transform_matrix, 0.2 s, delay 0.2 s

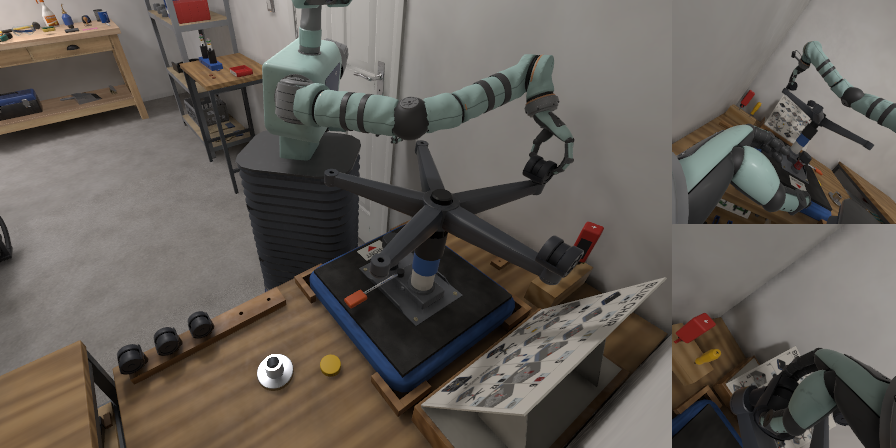R 672 -287 416, -14 -23 -96, 76 -65 5, 42, tips 13 12 104, 18 66 105, 4 66 105. L 269 104 267, -42 -90 -8, -91 42 0, 50, tips 12 -8 105, 18 -71 105, 3 -70 105. Base. Camera 391 -1079 839, -20 74 -64, 97 23 -3
right matrix: 0.633 0.762 -0.138 0.672 0.727 -0.646 -0.232 -0.287 -0.266 0.046 -0.963 0.416; gripper: 0.042; thumb: 0.013 0.012 0.104; index: 0.018 0.066 0.105; middle: 0.004 0.066 0.105
left matrix: -0.033 -0.905 -0.424 0.269 -0.075 0.425 -0.902 0.104 0.997 0.002 -0.082 0.267; gripper: 0.050; thumb: 0.012 -0.008 0.105; index: 0.018 -0.071 0.105; middle: 0.003 -0.070 0.105
base: 0.000 0.000 0.000

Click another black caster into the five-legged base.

right matrix: 0.629 0.766 -0.133 0.664 0.730 -0.641 -0.237 -0.294 -0.267 0.052 -0.962 0.430; gripper: 0.027; thumb: 0.016 0.048 0.093; index: 0.017 0.041 0.099; middle: 0.004 0.052 0.102
left matrix: -0.034 -0.905 -0.423 0.268 -0.077 0.425 -0.902 0.103 0.996 0.002 -0.084 0.268; thumb: 0.013 -0.008 0.105; index: 0.018 -0.071 0.106
